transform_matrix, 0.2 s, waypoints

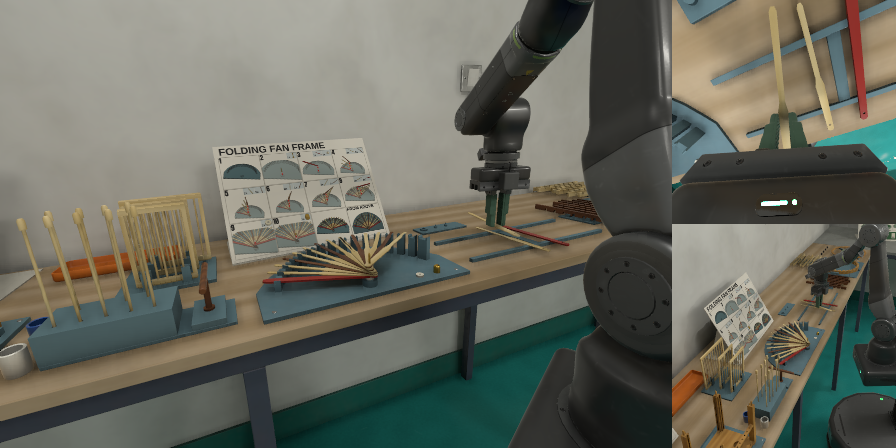R 340 -311 61, 0 1 -100, -65 -76 -1, 13. Base. Camera 97 425 266, 70 -67 -27, -70 -71 -6
matrix: 0.760 -0.650 0.000 0.340 -0.650 -0.760 0.008 -0.311 -0.005 -0.006 -1.000 0.061; gripper: 0.013
base: 0.000 0.000 0.000

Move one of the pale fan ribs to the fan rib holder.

matrix: 0.895 -0.447 0.001 0.309 -0.447 -0.895 -0.001 -0.392 0.001 0.000 -1.000 0.034; gripper: 0.009
base: 0.000 -0.001 0.001
